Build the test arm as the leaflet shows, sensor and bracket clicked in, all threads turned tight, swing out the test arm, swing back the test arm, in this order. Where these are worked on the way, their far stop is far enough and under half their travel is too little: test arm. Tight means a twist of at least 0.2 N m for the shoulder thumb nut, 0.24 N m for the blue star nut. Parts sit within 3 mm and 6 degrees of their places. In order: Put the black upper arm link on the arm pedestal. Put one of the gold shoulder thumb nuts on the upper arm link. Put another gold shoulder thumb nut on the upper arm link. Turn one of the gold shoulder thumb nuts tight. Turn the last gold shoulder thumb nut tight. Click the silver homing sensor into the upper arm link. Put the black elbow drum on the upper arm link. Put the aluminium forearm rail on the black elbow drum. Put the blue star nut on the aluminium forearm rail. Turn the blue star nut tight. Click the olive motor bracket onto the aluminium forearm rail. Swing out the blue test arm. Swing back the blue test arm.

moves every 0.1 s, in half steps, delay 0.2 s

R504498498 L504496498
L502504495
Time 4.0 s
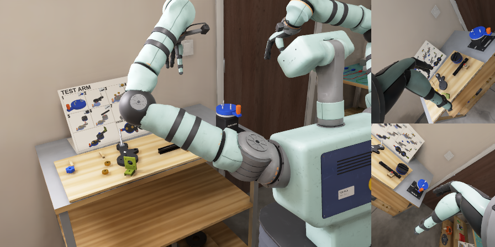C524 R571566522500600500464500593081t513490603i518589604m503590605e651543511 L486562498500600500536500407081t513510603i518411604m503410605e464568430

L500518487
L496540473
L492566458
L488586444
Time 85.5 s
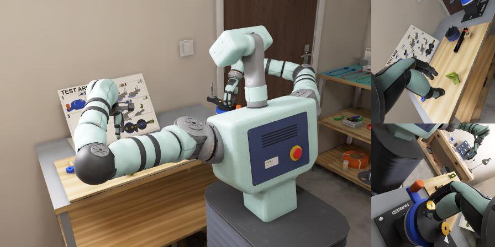C524 R543632594500600499438499422020t514523604i518556606m504556605e620598581 L435614493500600500507500400032t512483605i520438606m506438605e443589399

R502500499503414501500t500498500i500501500m500502500
R502500499500398500500t500497500i500502500m500502500
R502500499500394500500t500495500i500505500m500504500
R499498498502392499500t499495500m500504500
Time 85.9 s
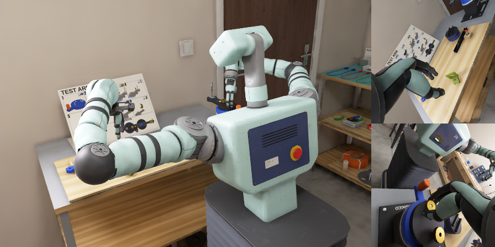C524 R544632594500600500487500401023t514522604i518557606m504557605e607593584 L435614493500600500507500400032t512483605i520438606m506438605e443589399

R501498497502392499500t498495500m500504500
R502498499502394499500i500500499m500502500
R502498499502394499500m499500500
R502498499502392499500m500499500
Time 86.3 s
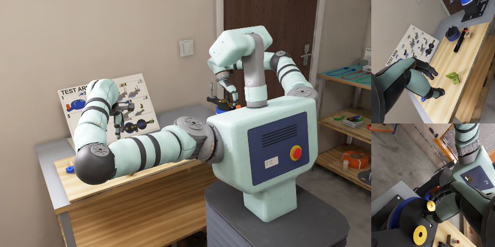C524 R543632594499600500570500428032t513517604i518561605m504562605e592580582 L435614493500600500507500400032t512483605i520438606m506438605e443589399

R504498498502392499500t499499501
R504498498502392499500
R502498499502392499500t499501500i500501500
R502498499500394500500t500506499i500497500m500498500
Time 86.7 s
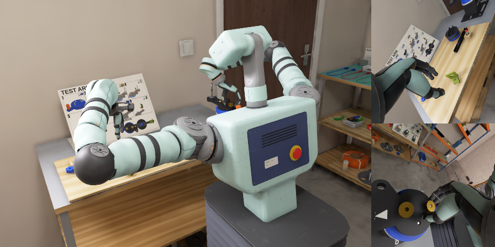C524 R543632594500600500600500502033t513516605i518561605m504561605e587569577 L435614493501600500507500400032t512483605i520438606m506438605e443589399

R502498499500394500500t499502500i500500501m499500500e541482492
R504498498500394500500m500501500
R504498498500396500500t500499500i500501500
R502498499500396500500
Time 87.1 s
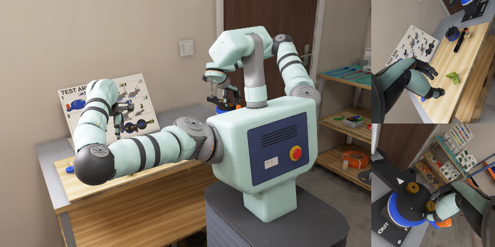C524 R543632594500600500574500567029t512519605i517560606m503560605e596564575 L435614493501600500507500400032t512483605i520438606m506438605e443589399

R502498499501396502500
R504498498499396503500
R504498500498396501500
R504498500498394501500
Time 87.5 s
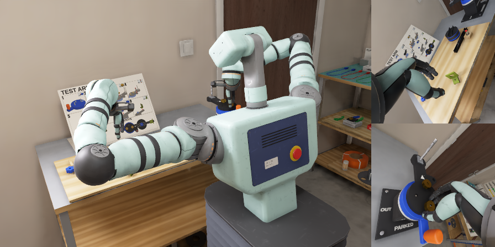C524 R543632594501600500503500600030t513518604i517561605m503561605e614566573 L435614493501600500507500400032t512483605i520438606m506438605e443589399

R504498498499394503500
R504500500499396503500
R503498501499404503500
R501498502499440503500
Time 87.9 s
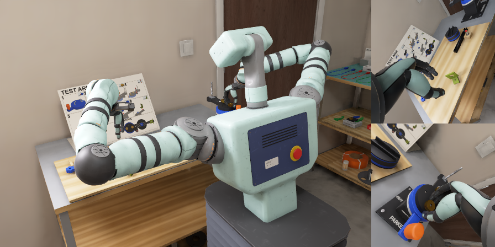C524 R543632593501600501429500571030t513518604i517561605m503561605e632573568 L435614493501600500507500400032t512483605i520438606m506438605e443589399

hold
hold
hold
Rt500502500i500498500m500497500
